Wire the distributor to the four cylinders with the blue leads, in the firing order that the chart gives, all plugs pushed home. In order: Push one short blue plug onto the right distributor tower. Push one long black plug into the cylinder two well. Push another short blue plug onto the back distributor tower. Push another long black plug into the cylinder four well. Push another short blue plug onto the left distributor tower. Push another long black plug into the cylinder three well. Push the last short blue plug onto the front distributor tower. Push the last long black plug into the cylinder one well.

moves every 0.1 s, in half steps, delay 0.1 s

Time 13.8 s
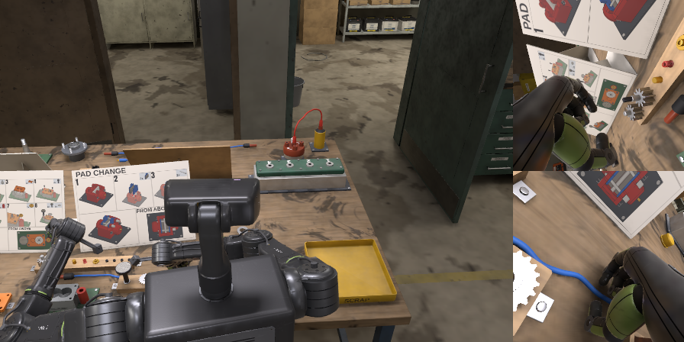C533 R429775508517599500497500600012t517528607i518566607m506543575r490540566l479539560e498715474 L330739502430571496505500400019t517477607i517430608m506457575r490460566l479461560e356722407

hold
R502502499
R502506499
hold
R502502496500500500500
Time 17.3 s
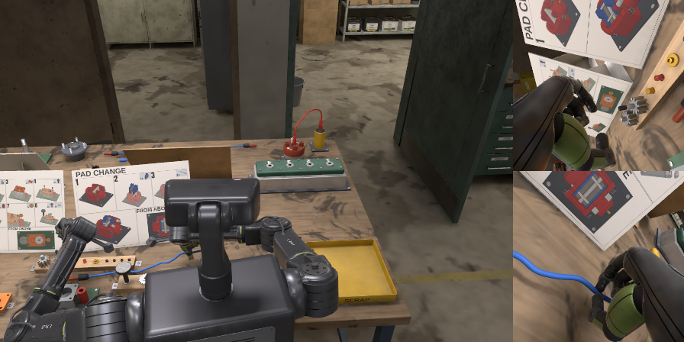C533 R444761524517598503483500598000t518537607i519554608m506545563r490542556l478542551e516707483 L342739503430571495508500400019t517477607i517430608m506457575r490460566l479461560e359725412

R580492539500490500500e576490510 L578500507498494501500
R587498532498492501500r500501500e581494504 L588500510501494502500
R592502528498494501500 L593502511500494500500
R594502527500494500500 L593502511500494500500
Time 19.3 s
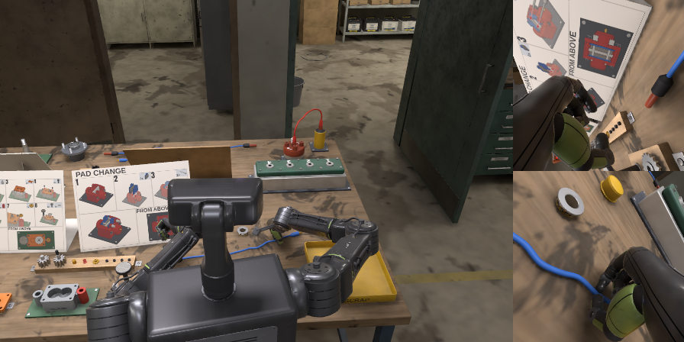C533 R514774548516599506466500594000t517537607i519554608m506545563r490543556l478542551e570705473 L415749513431571483524500403019t517477606i517430608m506456575r490460566l479461560e405736443

hold
hold
hold
R496498498 L496498498
hold
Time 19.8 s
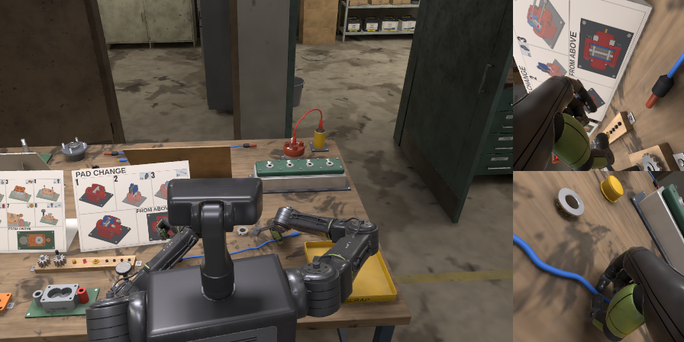C533 R514774548516599506466500594000t517537607i519554608m506545563r490543556l478542551e570705473 L415749514431571483524500403019t517477606i517429608m506456575r490460566l479461560e405736443

hold
R498496497
hold
L498498497
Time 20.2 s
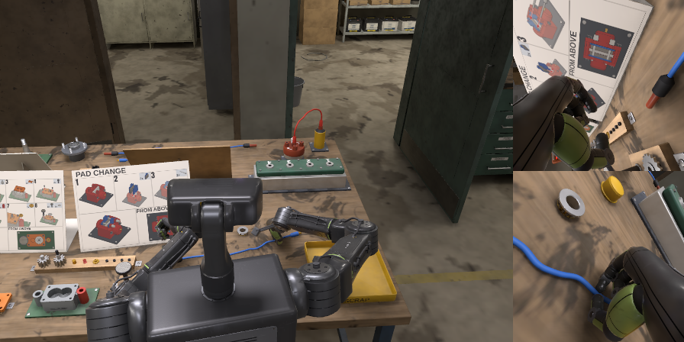C533 R514774548516599506466500594000t517537607i519554608m506545563r490543556l478542551e570705473 L415749514431571483524500403019t517477606i517430608m506456575r490460566l479461560e405736443

hold
Ri501493496
Rt501503497i501499497m500500502r500499502l500499501
Rt500495500i499508499m500499504r500498506l501498506
Rt500490499i499513499m500499510r500499506l500499505
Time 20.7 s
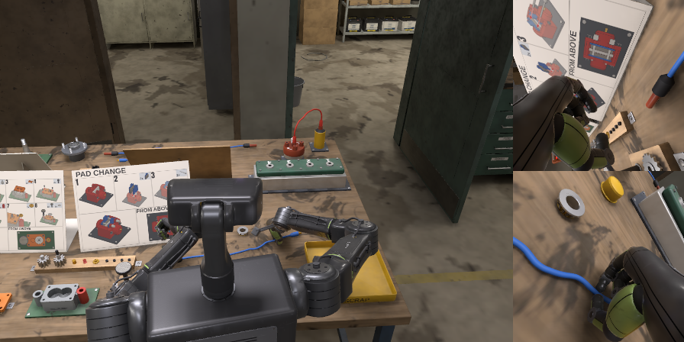C533 R514774548516599506466500594002t518535606i518559607m506544566r490541560l479540555e570705473 L415749513431571483524500403019t517477606i517430608m506456575r490460566l479461560e405736443

Rt499489500i498513500m500500506r500499504l500499504
Ri499507500m500500506r500500502
Rr500500502l500500502
Rm500500503r500500502
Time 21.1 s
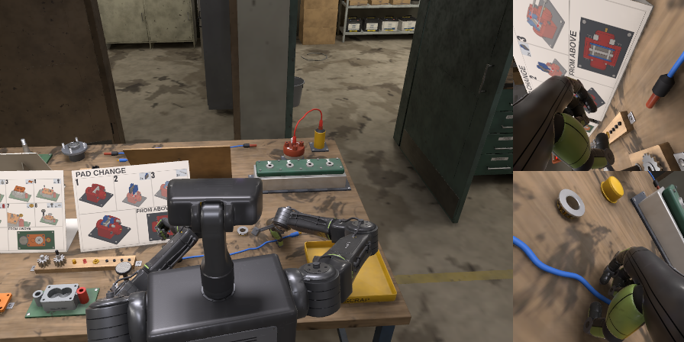C533 R514774548516599506466500594016t517526606i517568607m506544573r490541563l478540557e570705473 L415749513431571483524500403019t517477606i517430608m506456575r490460566l479461560e405736443

R499496498r500500502l501500502
R502486499501500497500 L502502499
R504472500503500493500r500499501 L507508500
R510462501505500490500r500499501l500499501 L511512502
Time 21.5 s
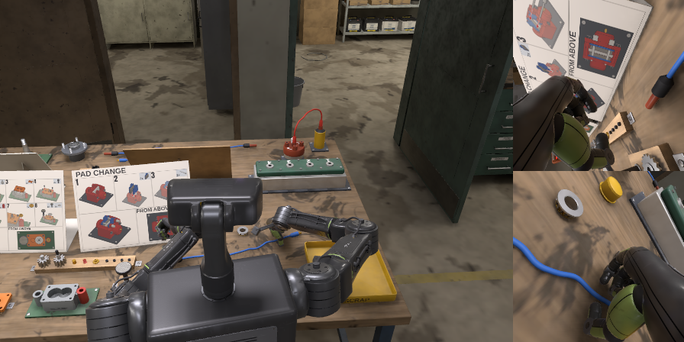C533 R515771548519598507466500594016t517525606i517569607m506544574r490540565l479540559e570704473 L416751514431571483524500403019t517477606i517430608m506456575r490460566l479461560e406736443

R518460502506502484500 L515516505500498500500
R525466505506502480500 L520520509e518496510
R530476507508500476500 L523524509
R536486508510500472500 L524526511
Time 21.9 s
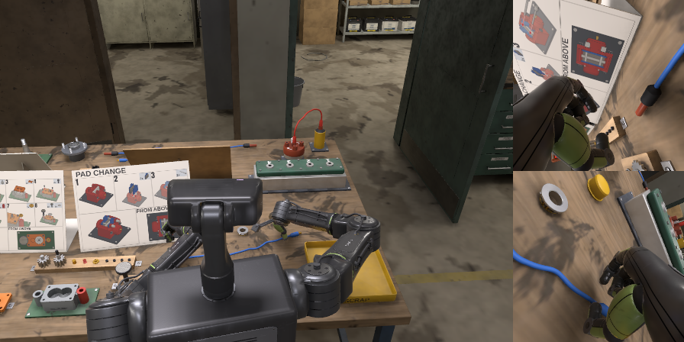C533 R521765550532594512467500594016t517525606i517569607m506544574r490540566l479539560e571701473 L420755516431570482525500403019t517477606i517430608m506456575r490460566l479461560e410736445

R540492507509502470500 L525528510
R540494507509502470500 L525528510502498499500
R538494507510500472500e492494505 L524526508e524490511
R529494505508500476500 L519520507e515486512
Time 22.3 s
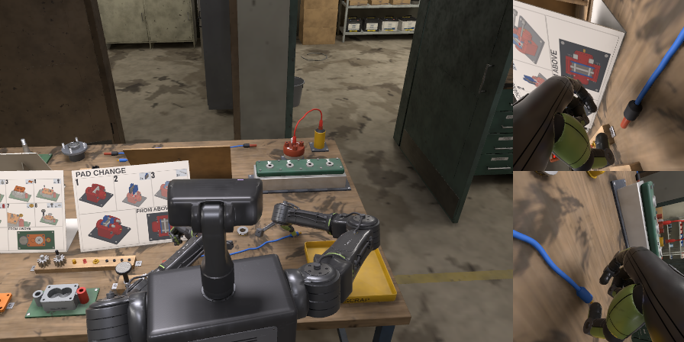C533 R531764552552584518468500595016t517525606i517569607m506544574r490540566l479539560e571700474 L426761519431570482526500403019t517477606i517430608m506456575r490460566l479461560e415735446

R521494503506502484500 L510512505e509488511
R512496500503502491500 L506506501
L502500499499500498500
hold
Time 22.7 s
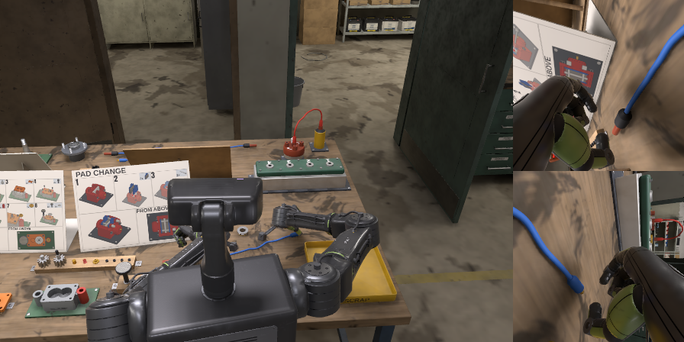C533 R534763553558579519469500595016t517525606i517569607m506544574r490540566l479539560e570700474 L427763520432571481526500403019t517477606i517430608m506456575r490460566l479461560e416734447

R498498497
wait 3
R498498497
hold
hold
R497500499500498500500
R496508500 L496508498
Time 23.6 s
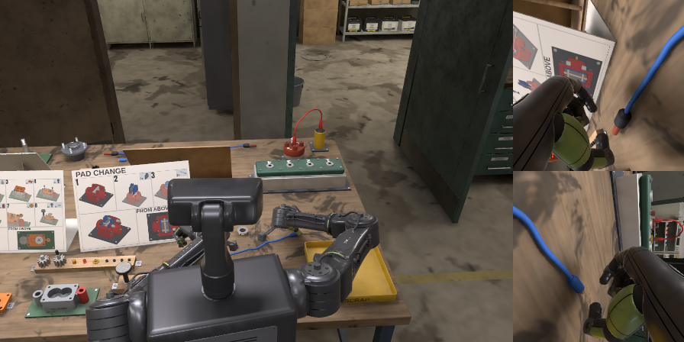C533 R534764553558579520468500595016t517525606i517569607m506544574r490540566l479539560e570700474 L427763520432571481526499403019t517477606i517429608m506456575r490460566l479461560e416734447

R496518500500496500500 L492522498e493500500
R495528503500494500500 L489534498500502500500e487498501
R494534506500492500500 L490538499e492502498
R493532504 L492538498e501506494
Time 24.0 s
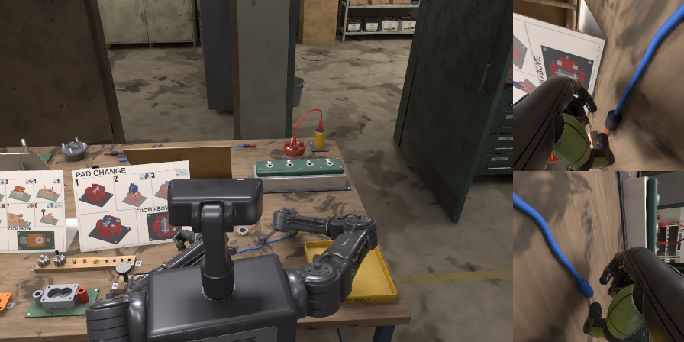C533 R533771555557579522464500593016t517525606i517569607m506544574r490540566l479539560e568703474 L425772520432571482525499403019t517477606i517429608m506456575r490460566l479461560e415734447

R496528500500496500500 L493532497
R497518499 L496520498
R498512497 L499514498
R500504496
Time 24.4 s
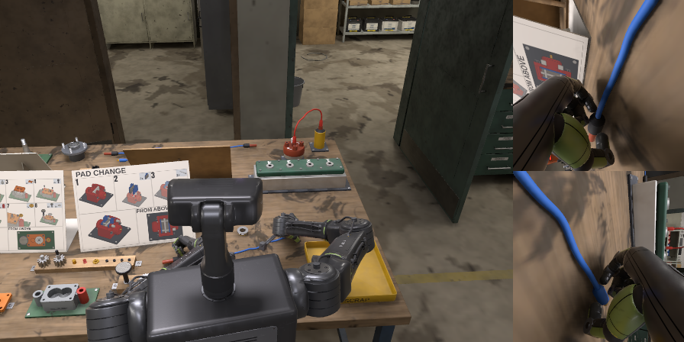C533 R532775555557579523463500593016t517525606i517568607m506544574r490540566l479539560e567705475 L425776520432571482525499403019t517477606i517429608m506456575r490460566l479461560e415735446

R500502496i500500501
hold
Rt500503500i500498500m500500499r500500499l500500499
Rt501506499i501495499m500500497r500500497l501500497 L498498497
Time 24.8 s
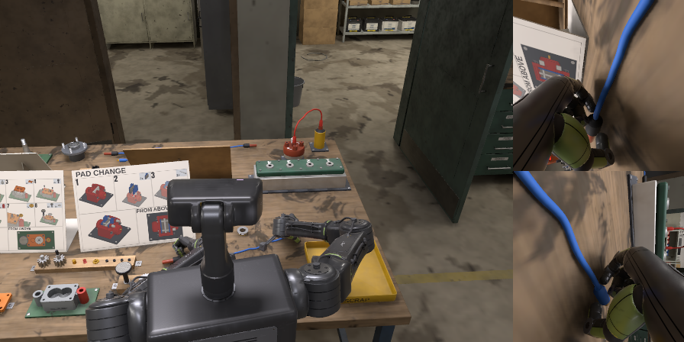C533 R532775555557579523463500593015t517526606i517568607m506544574r490540566l478539560e567705474 L425776520432571482525499403019t517477606i517430608m506457575r490460566l479461560e415735446

R504502500 L492498495
R510502501t501503499m500500497r500500497l501501497 L484498494
Rt500499500i500500501m500500497r500500497l501500497
R505500497m500500497r500500497l500500498
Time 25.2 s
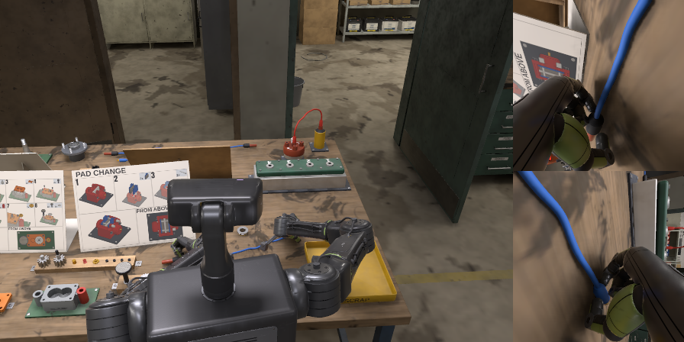C533 R533775556557579523463500593008t517531605i518564606m506544570r490540562l479539556e567705474 L423776519432571482525500403019t517477606i517430608m506457574r490460566l479461560e414736445

Rt500497501i499502501m500500497r500501498l500501498
Rt500497501i499503502m500500499l500501500 L499498498
Rt501501500i500500501m500500501r500501501l500500501 Lt501495500i501505500
Rt501506499i501496500l500500501
Rt501512496i501491497m500500499r499501500 Li500505500
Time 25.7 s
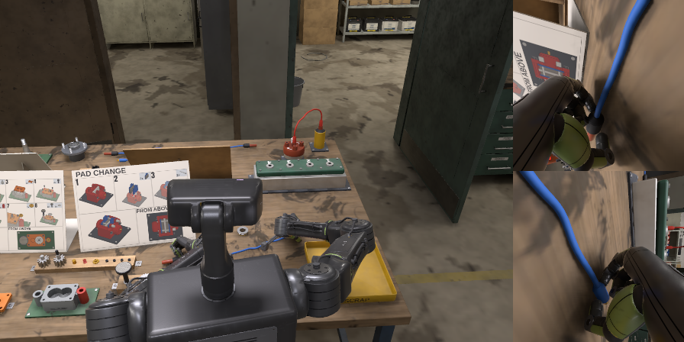C533 R534775556557579523463500593008t517531605i518564606m506544569r490541561l479540555e567705474 L423776519432571482525499403013t517473607i518433608m506457574r490460566l479461560e414736445

Rt502513495i502488495m500500497r499501498l500501498 Lt500498500i500505500
Rr500500497 Li499500500
Rt501511496i502489496m500500497r500501497l500501498 Lt500498500i500499500
Rt501511495i502488495l500501498 Lt500497500
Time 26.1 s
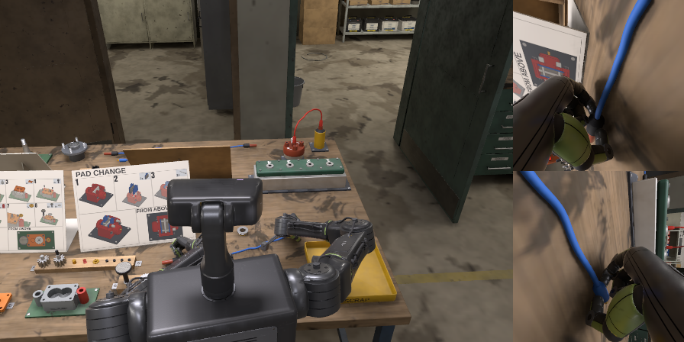C533 R534775556557579523463500593004t518534605i518562606m506544566r490542558l478541553e567705474 L423776519432571482525499403010t517471607i517435608m506457575r490460566l479461560e414736445

Rt501512495i502487495m500501498r500501498l500501498 Lt500496500
R501502497t501512494i502487494m500501498r500501498 Lt500499499i500503499m500500499l500500499
Lt500495497i501508497m500500497r500499498l500500497
Lt501491495i502511495r500500497l501500497
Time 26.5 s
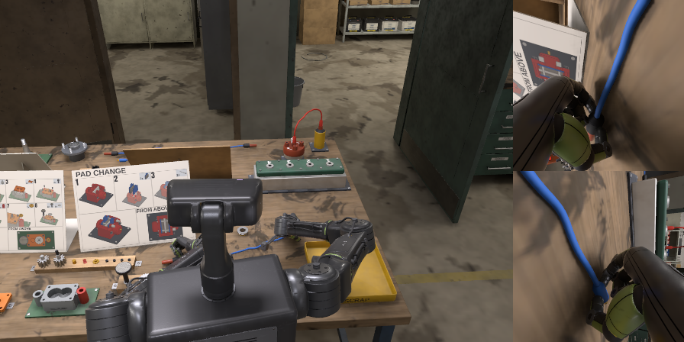C533 R534775556557579523463500593004t518535605i518562607m506545563r490543556l478542551e567705474 L423776519432571482525499403008t517469606i517435608m506456574r490460565l479461559e414736445

Lt501495498i501505498m500500497r500500497
Lt501495498i501506498m500500497r500500497l501499498
Lm500500497r500500497l501500498
R501500497 L499496498502502499500t500495498m500500497r500500497l500500498
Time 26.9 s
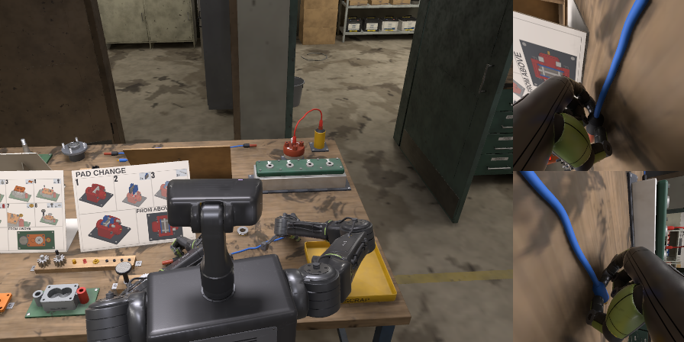C533 R534775556557579523463500593004t518534605i518562607m506545563r490543556l478542551e567705474 L423776519432571482525499403006t518468606i518437608m506456570r490460562l479460556e414736445

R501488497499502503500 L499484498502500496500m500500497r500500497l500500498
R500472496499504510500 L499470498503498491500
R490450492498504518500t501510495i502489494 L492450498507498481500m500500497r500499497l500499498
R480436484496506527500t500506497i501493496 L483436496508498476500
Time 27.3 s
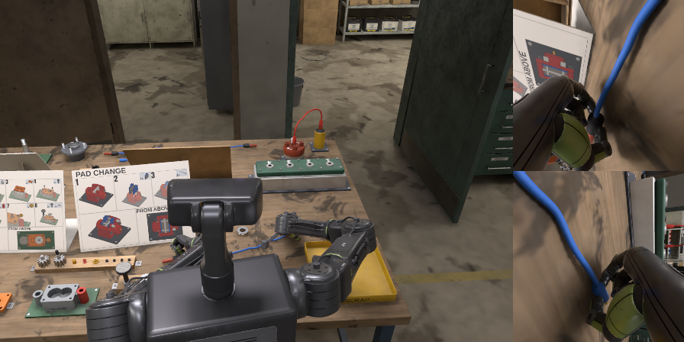C533 R533771555553582521464499593004t518534606i518562607m506545563r490543556l478542551e570703473 L424772520436575483525500403006t518468606i518437608m507456566r490460559l479460553e410736444

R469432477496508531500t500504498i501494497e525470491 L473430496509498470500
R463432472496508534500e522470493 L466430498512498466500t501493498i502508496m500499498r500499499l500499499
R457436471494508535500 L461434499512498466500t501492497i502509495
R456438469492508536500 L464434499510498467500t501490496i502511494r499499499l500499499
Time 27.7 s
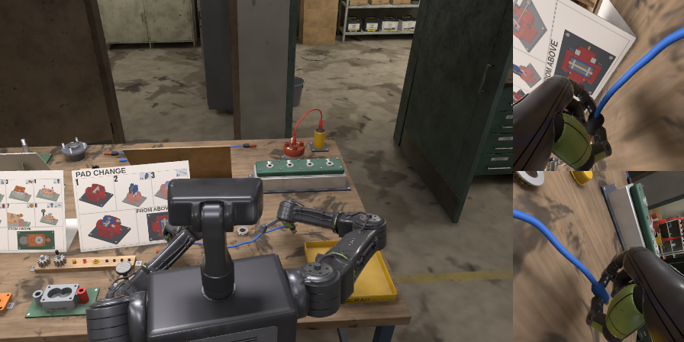C533 R526758550533593517470494595005t518534606i518561607m506545563r490543556l478542551e576697471 L418758520455589489527502404007t518468606i518437608m507456563r490458557l478459552e400735442

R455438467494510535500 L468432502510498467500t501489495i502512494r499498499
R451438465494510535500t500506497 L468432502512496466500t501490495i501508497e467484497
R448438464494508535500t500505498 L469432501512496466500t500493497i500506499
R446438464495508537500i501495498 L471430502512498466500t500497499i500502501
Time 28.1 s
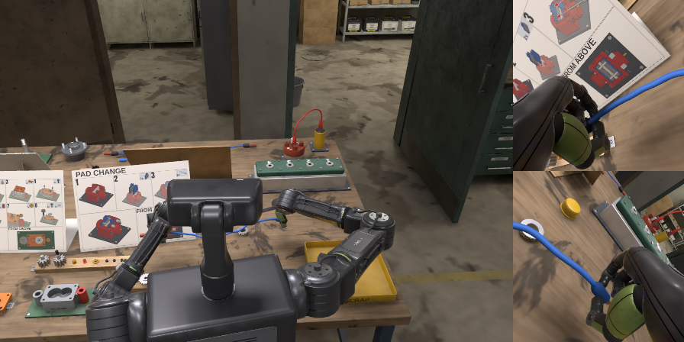C533 R513743542505599510479491597004t517534605i518561607m506545563r490543556l478542551e580694469 L411742521482598497530503405000t518461604i519444604m507455563r490457556l478458551e393732441

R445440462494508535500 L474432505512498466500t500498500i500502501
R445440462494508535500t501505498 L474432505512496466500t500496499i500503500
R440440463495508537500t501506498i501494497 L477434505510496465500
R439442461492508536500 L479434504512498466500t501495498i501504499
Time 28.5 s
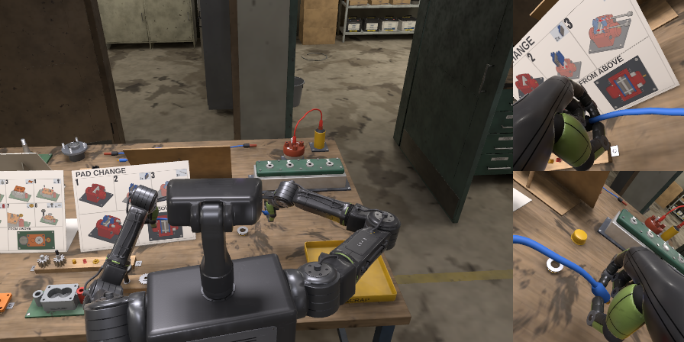C533 R500731534478597507487490599004t517534606i518561607m506545563r490543556l478542551e581693468 L407728523508600506533503406000t517462605i519444606m507455563r490457556l478458551e390730442

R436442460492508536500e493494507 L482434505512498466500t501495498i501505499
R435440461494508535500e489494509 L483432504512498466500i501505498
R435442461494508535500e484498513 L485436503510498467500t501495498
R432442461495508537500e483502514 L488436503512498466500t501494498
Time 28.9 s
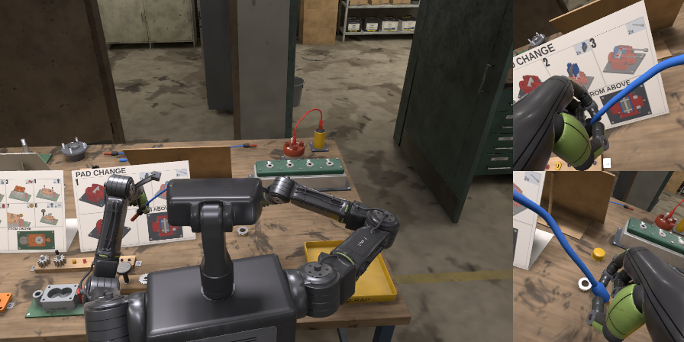C533 R487720527457590504495493600004t517534606i518561607m506545563r490543556l478542551e579692469 L405716524529595513534502406000t517462605i519445607m507455563r490457556l478458551e390726444

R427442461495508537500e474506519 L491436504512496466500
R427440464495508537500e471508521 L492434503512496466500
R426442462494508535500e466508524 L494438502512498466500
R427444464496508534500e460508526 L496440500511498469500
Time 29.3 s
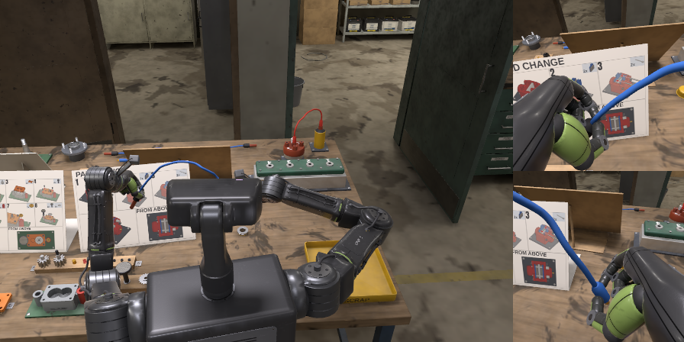C533 R469705518432573504503497600004t517534606i518561607m506545563r490543556l478542551e573693474 L404700526554581523537501407000t517461605i519444607m507455563r490457556l478458551e391723447

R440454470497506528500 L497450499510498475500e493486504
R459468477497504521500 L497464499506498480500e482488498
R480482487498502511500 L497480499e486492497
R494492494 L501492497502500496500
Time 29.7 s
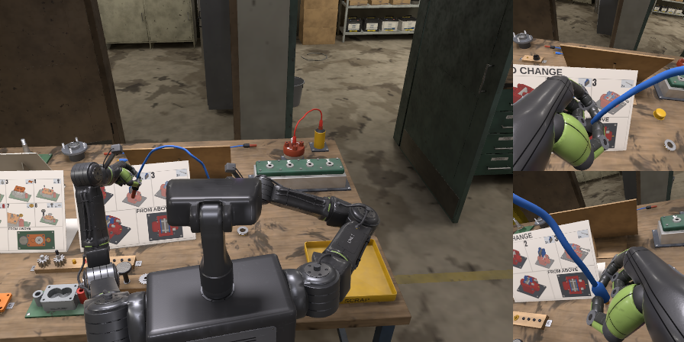C533 R459698513422562505507500600004t517534606i518561607m506545563r490543556l478542551e567695477 L403692527565571527539500408000t517461605i519444607m507455563r490457556l478458551e389720448

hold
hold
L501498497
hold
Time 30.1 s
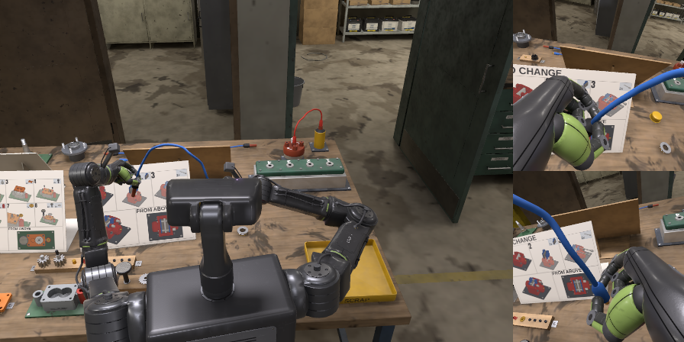C533 R459698513421562505507500600004t517534606i518561607m506545563r490543556l478542551e567694477 L404692527566570527538500408000t517461605i519444607m507455563r490457556l478458551e389721448

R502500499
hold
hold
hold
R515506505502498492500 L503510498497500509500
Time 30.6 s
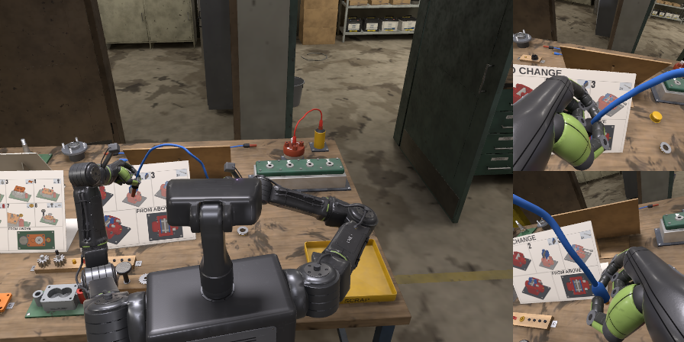C533 R459698513421562505507500600004t517534606i518561607m506545563r490543556l478542551e567695477 L403692527566570527538500408000t517461605i519444607m507455563r490457556l478458551e389721448

R532518513504496483500 L505524497494502516500
R552530521504494473500 L508538497492502524500
R565540527504492466500 L509550496490502533500
R572544530505492463500 L512556497490502535500
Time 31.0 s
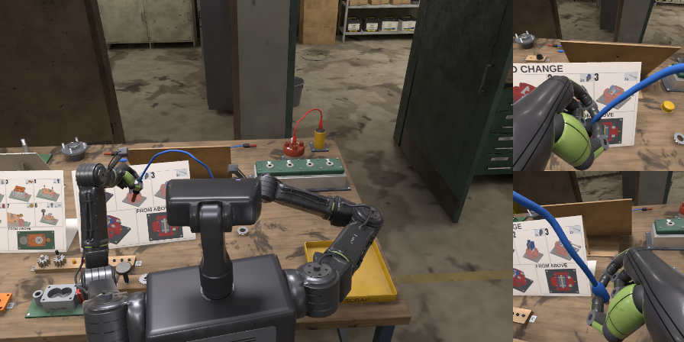C533 R472706519436577504501496600004t517534606i518561607m506545563r490543556l478542551e573693474 L405702526550584521537502407000t517461605i519444607m507455563r490457556l478458551e388722446

R570544531507492462500 L512558497488502536500
R567544530507492462500i501493497 L514560496488502536500
R566544531507492462500 L514560496490504535500
R564546533505492463500t502508497i502492496e513490491 L517560496488504534500
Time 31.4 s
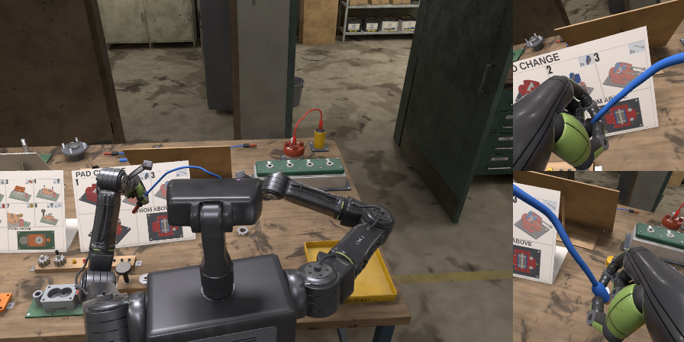C533 R487717526460591505493492599004t517534606i518561607m506545563r490543556l478542551e578691470 L407716526526596512534503406000t517461605i519444607m507455563r490457556l478458551e387724445

R561546532505490463500t502510496i502490495 L518560495488502534500
R558544531507490462500t502511495i502489494 L521562496490502535500
R557544530507492462500t501512494i502488493 L521562496490502535500
R556544531507492462500t502513493i503486492 L523562495488502534500
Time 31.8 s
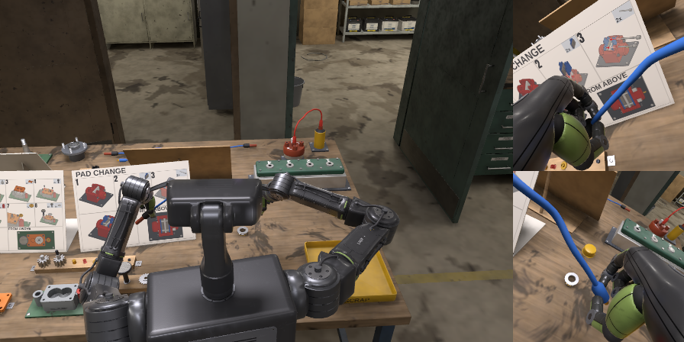C533 R499726533483598506485491599004t518534606i518561607m506545563r490543556l478542551e579690469 L410729525503600505532503405000t517461605i519444607m507455563r490457556l478458551e389727444

R554546532507492462500 L526562495487502535500
R550548530507492462500 L527562494488504536500
R550548530508492464500 L527560494490504535500
R549548528508492464500 L530560495488502534500
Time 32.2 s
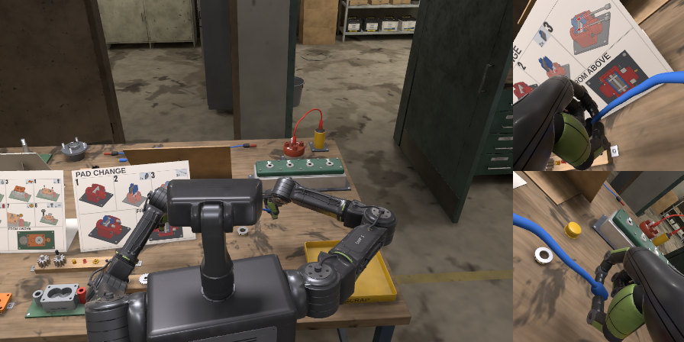C533 R514739542513598512476492597002t517535605i524560607m506545563r490543556l478542551e578692470 L415744524473596494529502404000t517461606i519444607m507455563r490457556l478458551e394729445

R546546527505492463500e488506508 L531560497488502534500
R545548528505492463500e485506510 L533558495490504535500
R542548528507490462500e483510511 L533556495490504535500
R540550524507490462500e482514512 L536558496488502534500
